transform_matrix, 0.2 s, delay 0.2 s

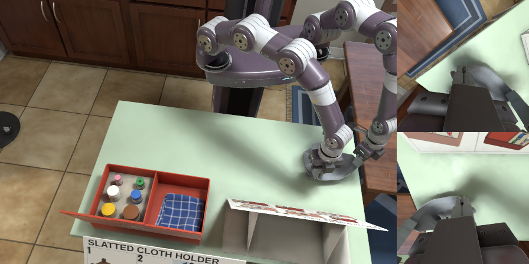R 465 124 86, 2 2 -100, -10 -99 -2, 6. L 442 289 87, 2 0 -100, 45 -89 1, 6. Base. Camera 984 -412 1155, -57 11 -81, 15 99 3
right matrix: 0.995 -0.101 0.015 0.465 -0.102 -0.995 0.024 0.124 0.013 -0.025 -1.000 0.086; gripper: 0.006
left matrix: 0.890 0.455 0.021 0.442 0.455 -0.891 0.005 0.289 0.021 0.005 -1.000 0.087; gripper: 0.006
base: 0.000 0.000 0.000

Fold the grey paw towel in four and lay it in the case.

right matrix: 0.988 -0.122 0.090 0.463 -0.128 -0.990 0.066 0.087 0.081 -0.077 -0.994 0.166; gripper: 0.007
left matrix: 0.987 0.119 0.104 0.467 0.118 -0.993 0.018 0.255 0.106 -0.005 -0.994 0.166; gripper: 0.007
